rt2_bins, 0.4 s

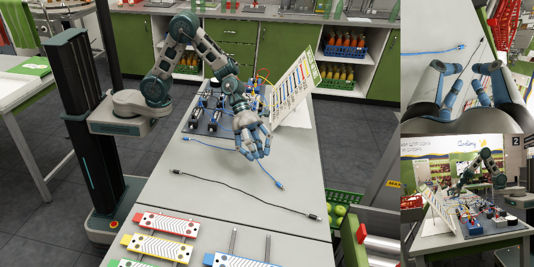R 642 -270 952, 42 -65 -63, -35 -76 55, 35, tips 0 -27 158, 27 0 158, 0 27 158, -27 0 157. Base. Camera 572 -1043 1584, -14 80 -59, 99 17 -1

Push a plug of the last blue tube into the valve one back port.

0 136 118 127 128 127 130 199 128 128 128 128 128 128 128 128 128 128 128 128 128 128 128
